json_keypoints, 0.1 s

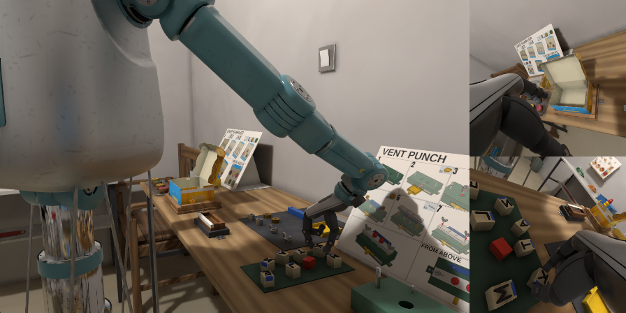R 312 -483 31, 0 1 -100, 21 98 0, 13, tips 15 27 124, 15 66 125, 6 43 74. L 404 68 342, 0 0 -100, -100 0 0, 96, tips 15 12 123, 21 -106 124, 4 -106 125. Base. Camera -504 -581 370, 92 36 -14, 36 -93 -2
{"right": {"points": [312.1, -483.7, 150.6, 308.5, -499.1, 30.5, 315.3, -467.0, 30.6], "thumb": [15.4, 26.7, 124.0], "index": [15.2, 65.6, 125.3], "middle": [6.2, 43.3, 74.3]}, "left": {"points": [404.0, 68.2, 461.6, 346.0, 68.2, 341.6, 462.0, 68.2, 341.6], "thumb": [15.2, 12.0, 123.1], "index": [21.2, -105.7, 124.2], "middle": [4.1, -106.2, 125.3]}, "base": [0.0, 0.0, 0.000]}

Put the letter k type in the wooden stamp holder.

{"right": {"points": [312.3, -483.7, 150.8, 310.1, -492.8, 30.8, 314.2, -473.2, 30.9], "thumb": [15.4, 31.7, 123.1], "index": [16.2, 59.5, 124.4], "middle": [6.1, 44.1, 74.0]}}
